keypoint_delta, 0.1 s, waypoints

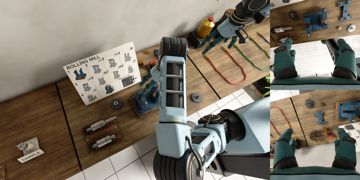R 387 492 444, -1 100 -1, -96 -1 -27, 112, tips 19 -66 131, 19 66 131, -19 66 131, -19 -66 131. L 116 536 265, -1 100 -1, 96 1 27, 112, tips 19 66 131, 19 -66 131, -19 -66 131, -19 66 131. Base. Camera 915, 3 91 40, 100 -4 0

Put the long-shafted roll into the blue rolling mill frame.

R491499495501499500502501500 L491503495502498501502500501 B495537536
